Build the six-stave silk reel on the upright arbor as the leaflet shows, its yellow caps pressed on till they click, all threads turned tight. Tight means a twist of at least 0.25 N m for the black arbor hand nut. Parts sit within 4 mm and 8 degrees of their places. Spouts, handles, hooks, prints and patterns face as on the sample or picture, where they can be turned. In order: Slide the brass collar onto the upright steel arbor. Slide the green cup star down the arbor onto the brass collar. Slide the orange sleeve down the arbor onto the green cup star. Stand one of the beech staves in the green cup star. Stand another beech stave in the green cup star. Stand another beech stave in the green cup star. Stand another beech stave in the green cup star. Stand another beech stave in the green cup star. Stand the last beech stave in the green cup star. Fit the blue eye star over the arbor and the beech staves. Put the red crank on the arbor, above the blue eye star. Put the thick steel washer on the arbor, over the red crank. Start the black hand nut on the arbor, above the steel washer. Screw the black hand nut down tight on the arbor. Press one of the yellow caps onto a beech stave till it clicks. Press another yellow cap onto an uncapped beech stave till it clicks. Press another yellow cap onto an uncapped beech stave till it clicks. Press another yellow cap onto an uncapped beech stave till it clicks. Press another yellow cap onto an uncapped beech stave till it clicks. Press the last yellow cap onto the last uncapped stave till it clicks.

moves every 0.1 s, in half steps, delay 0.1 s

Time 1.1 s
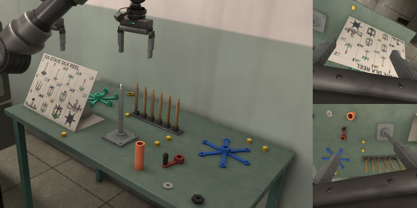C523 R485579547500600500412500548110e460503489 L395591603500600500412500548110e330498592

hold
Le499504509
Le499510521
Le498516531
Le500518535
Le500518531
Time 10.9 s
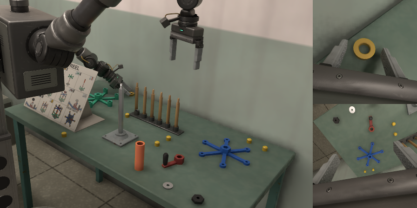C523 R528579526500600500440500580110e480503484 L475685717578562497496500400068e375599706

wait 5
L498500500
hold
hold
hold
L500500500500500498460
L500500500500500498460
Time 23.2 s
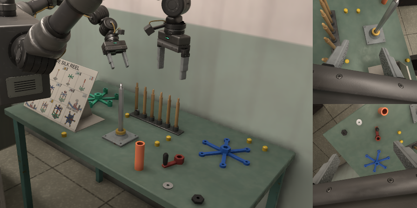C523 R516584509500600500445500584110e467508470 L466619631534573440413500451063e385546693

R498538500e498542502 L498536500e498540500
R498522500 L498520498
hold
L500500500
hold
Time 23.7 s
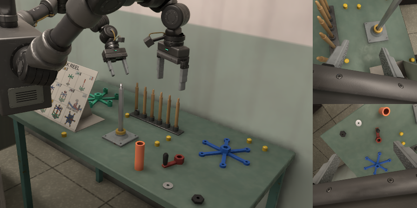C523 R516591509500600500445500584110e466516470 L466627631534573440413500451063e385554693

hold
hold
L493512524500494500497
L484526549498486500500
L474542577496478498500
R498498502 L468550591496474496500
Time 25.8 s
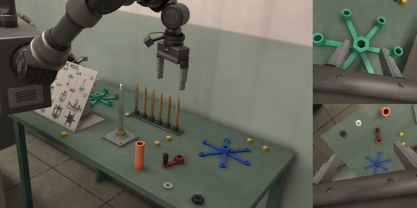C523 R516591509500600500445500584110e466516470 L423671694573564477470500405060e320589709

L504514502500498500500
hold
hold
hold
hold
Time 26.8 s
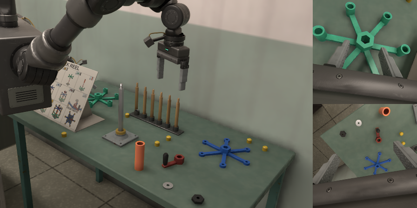C523 R516591509500600500445500584110e466516470 L423674695574564479473500404060e322591709

L514514497
L526526491
L537534488500498500500
L537532490
L530526491
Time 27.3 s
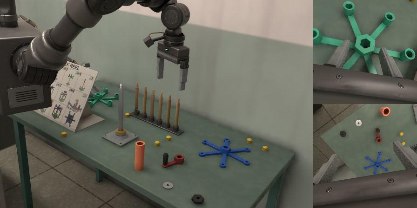C523 R516591509500600500445500584110e466516470 L428679693574564479473500404060e327593710

L522520493
hold
L504504498
hold
hold
L500498500500500500460
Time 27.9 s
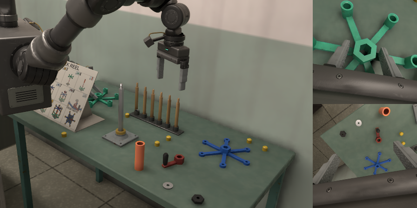C523 R516591509500600500445500584110e466516470 L432683692574564480473500404060e333596710

L500498500500500500460
L500498500500500500460
L500500500500500500460
L500500500500500500461
hold
L500486500
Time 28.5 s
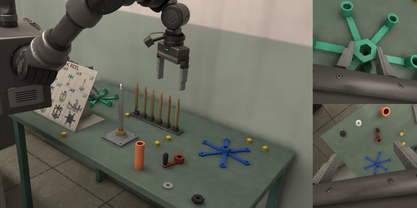C523 R516591509500600500445500584110e466516470 L432682692574564480473500404039e333596710

L500460500
L502424500
L500398500
L500380500
L500374500
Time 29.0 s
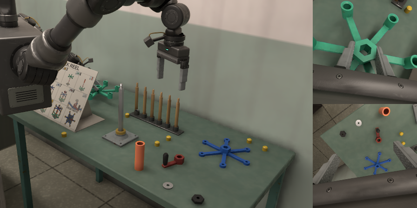C523 R516591509500600500445500584110e466516470 L432668692574564480474500404039e328590710

L500374500
L500372500
L502372494
L505374488e486452495
L509380474e500448496
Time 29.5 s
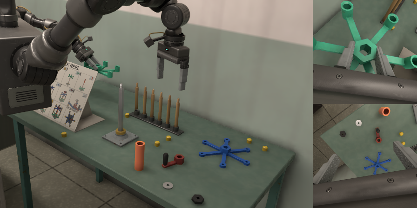C523 R516591509500600500445500584110e466516470 L432637692574564480474500404039e320579709

L516382461
L525398439
L532414419500498500500
L536434404
L541448396500496500500
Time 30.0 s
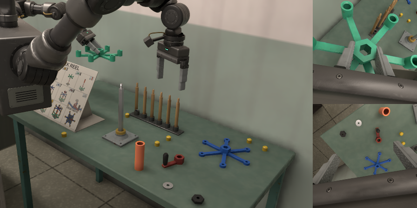C523 R516591509500600500445500584110e466516470 L437613679574564480475500403039e324568709

L543458392e593438490
L543466388500498500500e603432483
L541472386500498500500e611430473
L541476384500498498500e620430459
L543482384500498498500
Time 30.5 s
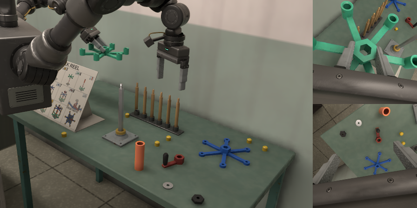C523 R516591509500600500445500584110e466516470 L447604652574565483477500403039e347553706

L543488384500498500500
L543492382500496500500
L543496384e624434406
L543502384500496500500
L543506384
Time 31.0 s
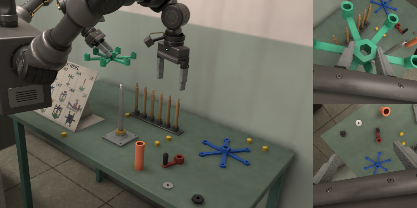C523 R516591509500600500445500584110e466516470 L458602624575564485480500402039e378536689

L541510386500496500500
L541516386e596472372
L541520388500496498500e586482370
L539526392e578496373
L532534409e565510395
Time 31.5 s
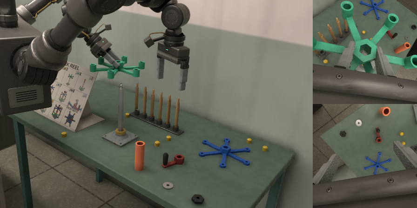C523 R516591509500600500445500584110e466516470 L469606596575564487483500401039e403528660

L521540441
L511536470498500500500
L502520492
hold
hold
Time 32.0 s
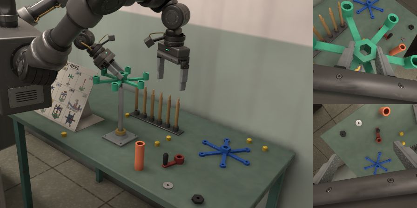C523 R516591509500600500445500584110e466516470 L473613585576564487483500401039e414531644

hold
hold
L500498500500498500500
L500506500
L500518498
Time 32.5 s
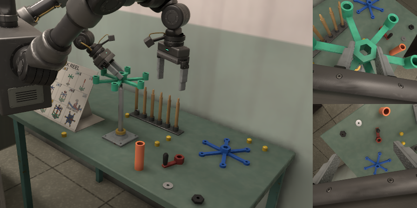C523 R516591509500600500445500584110e466516470 L473613585576564487484500401039e414531644

L500532498
L500538500
L498540500
L498538500
L498544500
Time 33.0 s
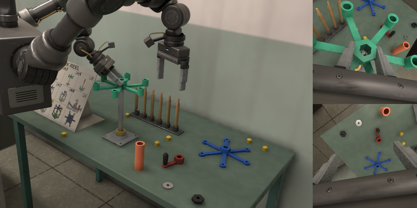C523 R516591509500600500445500584110e466516470 L473621585576564488484500401039e417537643

L498560500
L500580500e533562489
L500594500
L500600500500500500500
L500604500
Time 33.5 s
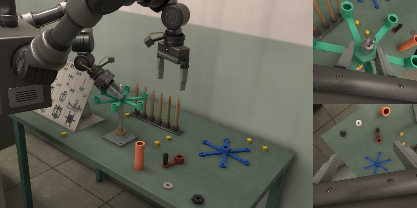C523 R516591509500600500445500584110e466516470 L473639585576564488484500401039e424549641

L500604500e523620521
L500604500e515628531
L500596500e500634544
L500584500e496606534
L498566500e495576524
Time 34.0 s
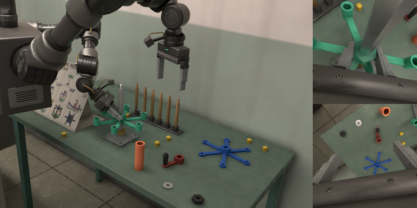C523 R516591509500600500445500584110e466516470 L473663585576564488484500401039e428578647

L498548500e491550512
L498528500500498500500e496536510
hold
L500502500
hold
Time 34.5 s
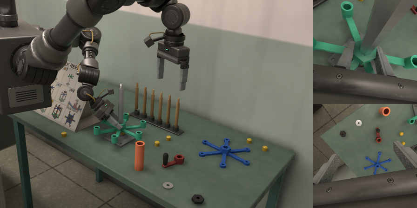C523 R516591509500600500445500584110e466516470 L473672585576564489485500401039e427591650

hold
L500500500500500500518
hold
hold
hold
L496496500
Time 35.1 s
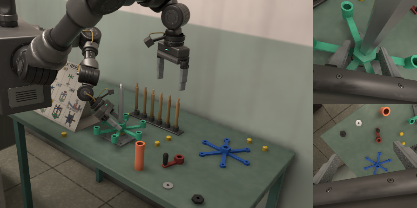C523 R516591509500600500445500584110e467516470 L473672585576564489485500401057e427591650

L486478501
L470454505
L454426508500500502500e507450488
L443406511e514416467
L445392518500500500500e512372449
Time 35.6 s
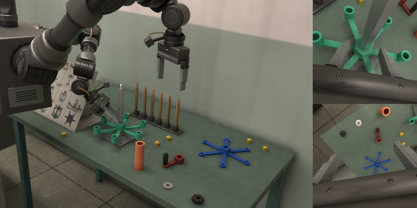C523 R516591509500600500445500584110e466516470 L468665586576564488485500401057e427587650

L453386522e499338444
L465384530e477336469
L476382537e454344502
L490384544e438374547
L502386546
